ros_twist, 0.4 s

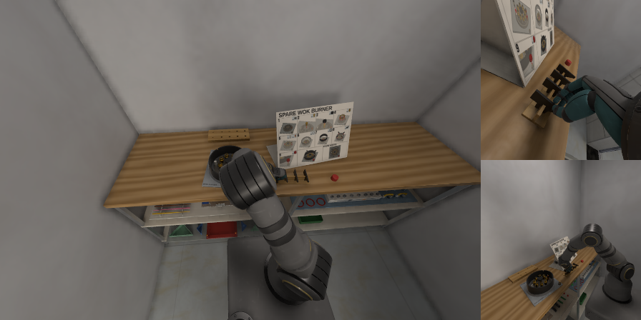R 436 -52 52, 20 -11 -97, -9 -99 9, 2, tips 13 35 102, 19 49 104, 5 49 104. Base. Camera 17 154 693, 65 -5 -76, -7 -100 0

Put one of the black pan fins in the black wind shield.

twist: {linear: {x: 0.000, y: 0.001, z: -0.004}, angular: {x: 0.00, y: 0.00, z: 0.00}}
gripper: {position: 0.014}
thumb: {thumb_x: -0.002, thumb_y: -0.021, thumb_z: 0.006}
index: {index_x: 0.001, index_y: 0.008, index_z: 0.003}
middle: {middle_x: 0.000, middle_y: 0.010, middle_z: 0.003}
cmd_vel: {linear: {x: 0.000, y: 0.000}, angular: {z: 0.000}}
